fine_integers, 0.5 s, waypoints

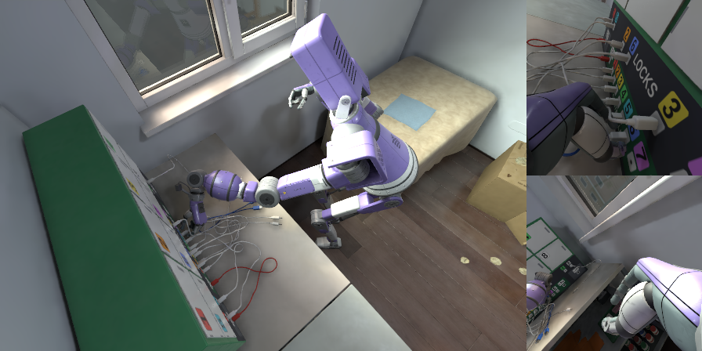R 278 -281 127, 22 91 -36, 97 -24 0, 13, tips 15 27 124, 15 66 125, 6 44 74, -10 41 66. L 691 374 51, 60 48 -64, 73 -66 19, 12, tips 15 -27 124, 15 -65 124, 7 -44 74, -10 -40 66. Base. Camera 266 693 1006, 12 -53 -84, -99 -11 -7
27827,-28096,12698,-16803,-13136,-11539,1264,1503,2729,12435,1504,6620,12497,612,4367,7449,-1042,4063,6607,69054,37374,5142,-24046,-12016,-12414,1202,1533,-2747,12421,1500,-6541,12450,656,-4358,7419,-1002,-4030,6629,0,0,0

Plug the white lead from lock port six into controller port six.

30762,-24369,13977,-15145,-15023,-9841,1206,1479,2711,12382,1508,6662,12511,568,4306,7410,-1044,4062,6616,67620,35254,6120,-25712,-9903,-12817,1364,1504,-2698,12492,1452,-6754,12553,650,-4353,7423,-1002,-3980,6639,18,8,-1
